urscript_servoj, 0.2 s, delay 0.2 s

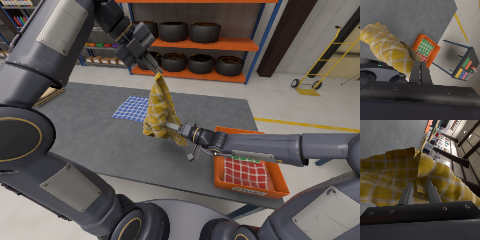R joints -4 24 30 125 128 30 -108, 399 121 1070, 36 92 -16, -42 31 85, 29. L joints -19 10 -3 53 9 101 -135, 436 157 1299, 22 -53 -82, 40 -72 57, 3. Torso joints 452. Base. Head 10 45. Camera 52 15 1469, 70 12 -71, 17 -98 0
servoj([-0.0706, 0.4139, 0.5222, 2.1865, 2.2274, 0.5203, -1.8891]) # right
rq_move(187) # right
servoj([-0.3245, 0.1797, -0.0468, 0.9164, 0.1537, 1.7615, -2.3645]) # left
rq_move(249) # left
set_torso([0.452])
set_base([0.000, 0.000, 0.0000])
set_head([0.1736, 0.7847])

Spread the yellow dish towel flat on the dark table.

servoj([-0.0763, 0.4228, 0.5186, 2.1799, 2.2319, 0.5188, -1.8948]) # right
rq_move(255) # right
servoj([-0.3244, 0.1796, -0.0468, 0.9164, 0.1542, 1.7615, -2.3636]) # left
rq_move(255) # left
set_head([0.1720, 0.7847])
